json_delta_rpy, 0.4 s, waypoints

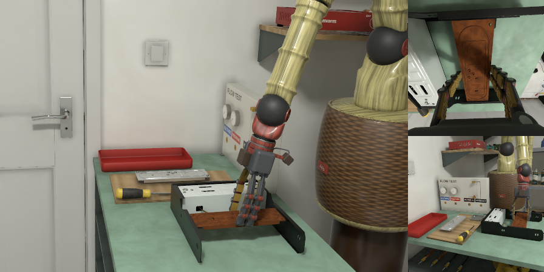R 534 192 71, 24 0 -97, -1 100 0, 75. Camera 976 1344 620, -27 -92 -27, -96 26 5

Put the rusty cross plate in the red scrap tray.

{"arm": {"position": {"x": 2.4, "y": -10.8, "z": 25.7}, "rotation": {"roll": -0.1, "pitch": 0.0, "yaw": 2.1}, "grip": 0.50}}
